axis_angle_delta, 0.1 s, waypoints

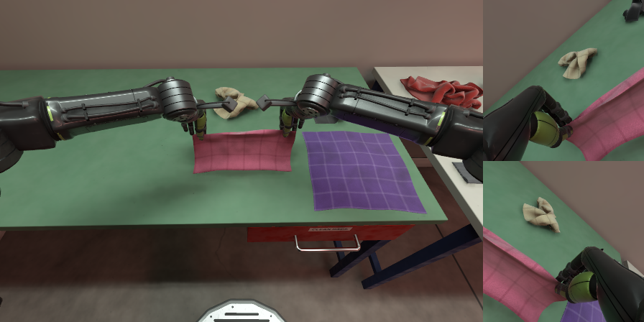R 584 -122 932, 1 1 -100, 100 7 1, 0, tips 14 38 125, 21 51 126, 4 51 125, -13 47 122, -28 49 109. L 575 116 932, 2 1 -100, -100 -3 -2, 1, tips 15 -33 125, 21 -48 125, 4 -49 126, -13 -47 122, -28 -48 109. Base. Head 0 52. Camera 100 0 1403, 62 0 -79, 0 -100 0

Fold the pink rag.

right position: 1.6 0.1 3.2; rotation: 0.13 0.23 0.96 2.1; thumb: 0.2 1.9 -0.7; index: -0.1 -1.2 -0.5; middle: 0.0 -0.4 -0.2; ring: 0.0 0.0 0.0; little: 0.0 0.1 0.0
left position: 2.4 0.0 3.1; rotation: 0.36 -0.74 -0.57 0.2; gripper: 0.0; thumb: 0.2 -1.7 -0.6; index: -0.1 1.0 -0.4; middle: 0.0 0.5 -0.2; ring: 0.0 0.0 0.0; little: 0.0 0.0 0.0
base: 0.0 0.0 0.0
head: -0.9 -0.2
